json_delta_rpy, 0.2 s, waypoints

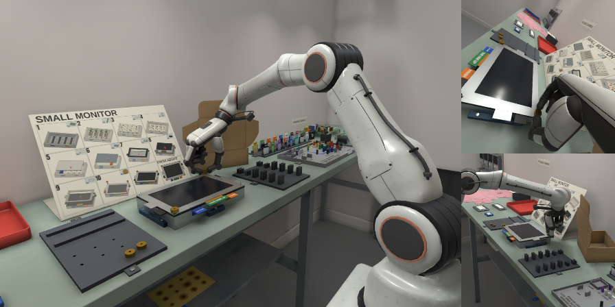R 685 -50 40, 2 5 -100, 33 94 6, 5, tips 24 46 154, 26 84 156, 9 62 103, -14 57 91, -30 56 82. Base. Camera 11 531 339, 66 -71 -25, -73 -68 -2

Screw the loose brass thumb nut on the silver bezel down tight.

{"arm": {"position": {"x": -0.4, "y": -0.7, "z": 0.5}, "rotation": {"roll": 0.0, "pitch": -0.1, "yaw": -16.7}, "grip": 0.00, "thumb": {"thumb_x": 0.8, "thumb_y": 4.1, "thumb_z": -1.5}, "index": {"index_x": 0.7, "index_y": -3.7, "index_z": -2.0}, "middle": {"middle_x": 0.0, "middle_y": 0.0, "middle_z": -4.9}, "ring": {"ring_x": 0.0, "ring_y": 0.0, "ring_z": -3.8}, "little": {"little_x": 1.0, "little_y": 1.0, "little_z": -3.8}}}
